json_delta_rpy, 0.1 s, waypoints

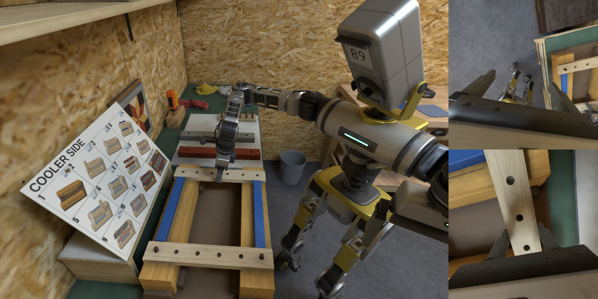R 407 -307 124, 14 -10 -98, -59 -81 0, 55. L 388 264 389, 0 0 -100, 46 -89 -1, 110. Base. Camera 729 268 737, -41 -69 -60, -85 52 -1

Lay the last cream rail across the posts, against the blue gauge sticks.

{"right": {"position": {"x": 0.0, "y": 0.1, "z": 0.1}, "rotation": {"roll": 0.1, "pitch": 0.1, "yaw": 0.0}, "grip": 0.37}, "left": {"position": {"x": -0.3, "y": -0.2, "z": 0.0}}}
